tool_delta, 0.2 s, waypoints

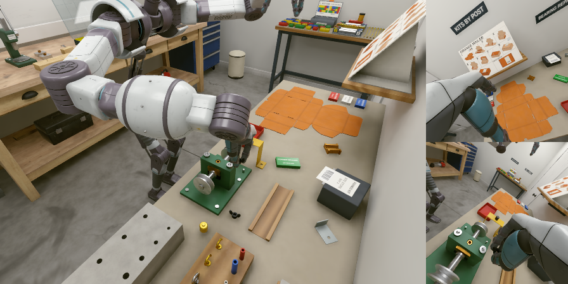R 79 497 536, 0 100 0, 51 0 86, 6, tips 20 43 153, 34 68 155, 9 72 154. L 293 194 1154, 0 100 0, -91 0 42, 119, tips 22 14 152, 30 -130 154, 6 -130 154. Base. Camera 656, 0 63 78, 100 0 0

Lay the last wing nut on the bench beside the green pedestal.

R483497510500499496494t501514496i498494497m500494497 L500500500500500500500 B500500500
